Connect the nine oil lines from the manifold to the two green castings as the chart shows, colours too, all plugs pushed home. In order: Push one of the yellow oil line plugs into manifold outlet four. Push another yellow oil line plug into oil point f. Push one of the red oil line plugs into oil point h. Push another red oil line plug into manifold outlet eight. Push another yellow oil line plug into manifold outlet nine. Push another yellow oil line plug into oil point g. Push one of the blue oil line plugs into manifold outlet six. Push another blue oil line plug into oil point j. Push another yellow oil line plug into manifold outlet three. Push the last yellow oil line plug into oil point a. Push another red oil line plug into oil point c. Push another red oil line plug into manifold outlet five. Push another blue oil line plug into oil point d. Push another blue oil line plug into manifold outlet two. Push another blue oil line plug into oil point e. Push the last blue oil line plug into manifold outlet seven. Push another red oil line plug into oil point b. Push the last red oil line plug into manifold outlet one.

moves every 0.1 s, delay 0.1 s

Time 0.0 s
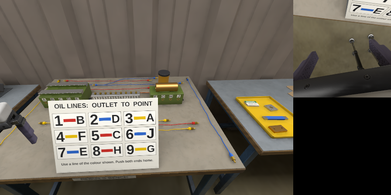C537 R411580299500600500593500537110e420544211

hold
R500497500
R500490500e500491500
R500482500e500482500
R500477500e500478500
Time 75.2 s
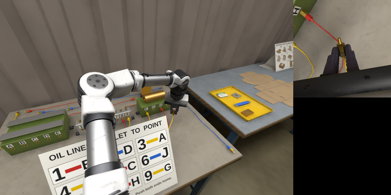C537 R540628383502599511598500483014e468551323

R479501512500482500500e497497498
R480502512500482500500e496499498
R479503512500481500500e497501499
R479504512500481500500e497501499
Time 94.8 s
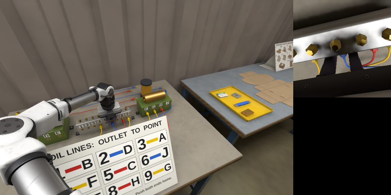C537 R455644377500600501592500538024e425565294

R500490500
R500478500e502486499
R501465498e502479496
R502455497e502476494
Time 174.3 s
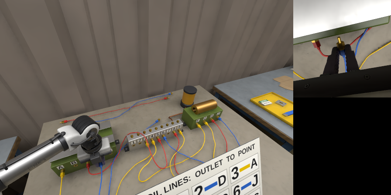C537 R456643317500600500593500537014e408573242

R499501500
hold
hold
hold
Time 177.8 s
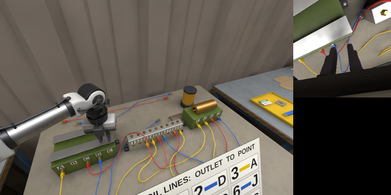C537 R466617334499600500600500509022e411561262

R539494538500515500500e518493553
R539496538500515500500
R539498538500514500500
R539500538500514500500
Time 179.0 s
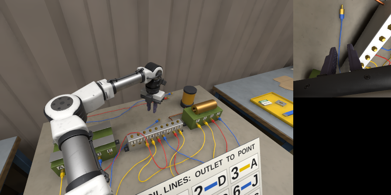C537 R515625382500600499583499445022e452567319

R521540521501513500500e525521516
R513535514501509500500
R506526508501504500500
R501514503
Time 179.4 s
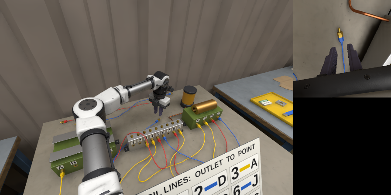C537 R522639389500600499575500434022e460575324

hold
hold
hold
R499509500501502500500
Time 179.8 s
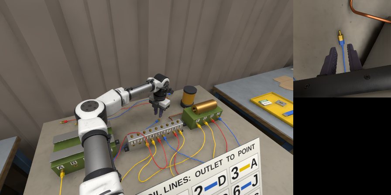C537 R522640389500600500575500434022e460576324

R499518501501504499500
R500525501500504499500
R500527502501504499500e499512499
R500522500
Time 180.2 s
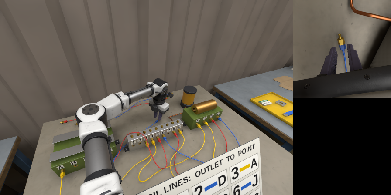C537 R522650390501600501571500430022e460581324

R499514500
R500507500
hold
hold
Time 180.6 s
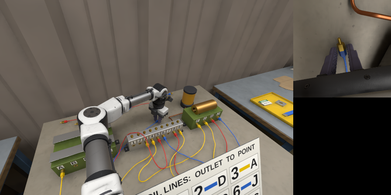C537 R522654390501600501571500429022e460583324

R500500500500500500477
hold
hold
hold
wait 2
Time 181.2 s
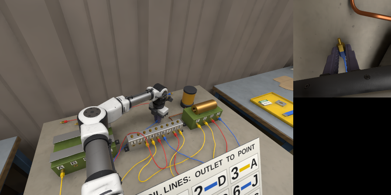C537 R522654390501600501571500429014e460583324

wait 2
R500488500
R500473500
R499458500500497500500
R499448500500494500500e499471499
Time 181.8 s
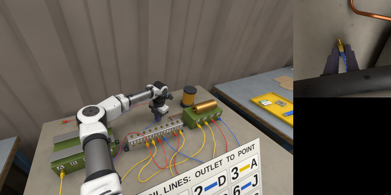C537 R522646390501600502571500429014e459579323

R499444499500492500500e500466498
R497444497499491500500e500469497
R494445495499491500500e497474495
R491446492500491500500e493474492
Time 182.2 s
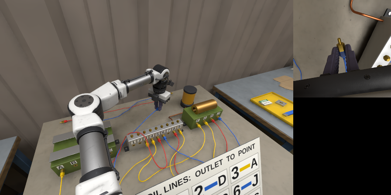C537 R521622389501600501579500439014e458565322

R487448489500491500500e490474489
R484449486500491500500e488473486
R479452482499491500500e485473483
R474456478499491500500
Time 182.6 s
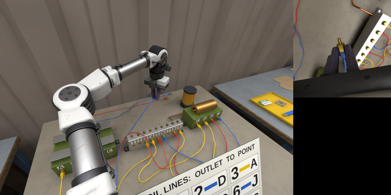C537 R515599383501600502587500450014e452553316

R469462474500491500500
R466468470500491500500
R465474467499491500500e471485468
R465478464499492500500e471486464
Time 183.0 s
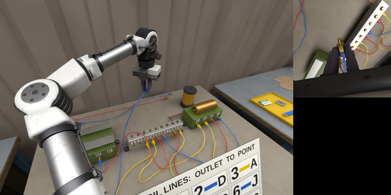C537 R501584372501600502593500462014e440546303

R468480460499492500500e471489462
R472482455499491500500e472491459
R477486451499491500500e474493458
R483489448499491500500e477495458
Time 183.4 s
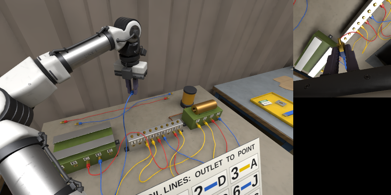C537 R488575353500600502597500475014e428542286

R490492446499491500500e481494458
R496496445499491500500e484496459
R502499444499491500500e486497461
R506501445499491499500e489498463
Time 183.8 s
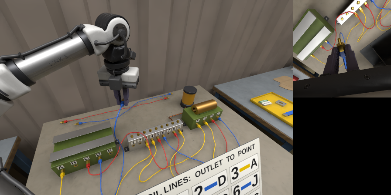C537 R485572327499600502599501490014e420540268

R510506446499491499500e491499465
R513513450499491499500e494500470
R515523466499492500500e496500482
R516533485499492499500e498503499
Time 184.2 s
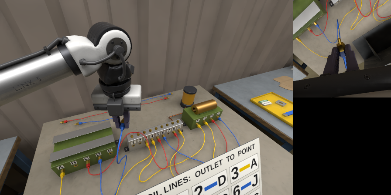C537 R489576308499600502600501502014e418539255

R515541507499492499500e497515523
R513544524500492499500e500517535
R511545532500491500500e502521540
R510544533501491500500e503525539
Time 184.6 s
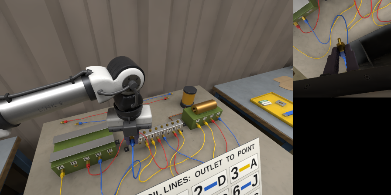C537 R495594312500600501599500514014e418546268

R509545532501491500500
R508546530501491500500
R507549527501492500500
R506551523501492500500
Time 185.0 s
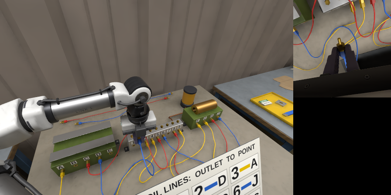C537 R498614326499600500596501528014e421554282

R504553518501493499500e504521519
R502552514501495499500
R500546511
R498537510501499500500
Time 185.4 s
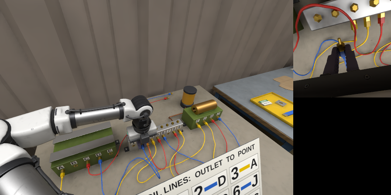C537 R500637333500600500593500536014e422564289

R498522507
R499508503
R500501501
hold
